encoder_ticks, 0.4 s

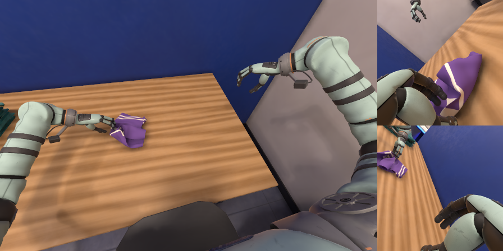R joints 24 74 8 107 124 -81 0, 484 -342 1040, 17 17 -97, 67 71 24, 38, tips 13 14 105, 18 65 105, 3 65 105. L joints 44 40 -15 72 127 -98 -41, 548 210 860, 3 -31 -95, -10 94 -31, 28, tips 13 -19 104, 18 -60 105, 3 -60 105. Torso joints 224. Base. Head -15 45. Camera 147 -21 1339, 57 -18 -80, -26 -97 4
2321,2893,2136,3262,3456,1130,2044,38,13,14,105,18,65,105,3,65,105,2545,2503,1883,2872,3487,938,1579,28,13,-19,104,18,-60,105,3,-60,105,224,0,0,2048,1877,2560

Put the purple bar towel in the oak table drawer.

2322,2894,2136,3262,3457,1130,2044,38,13,14,105,18,65,105,3,65,105,2520,2570,1888,3034,3385,1011,1776,37,13,-14,104,18,-64,105,3,-64,105,223,0,0,2048,1878,2560
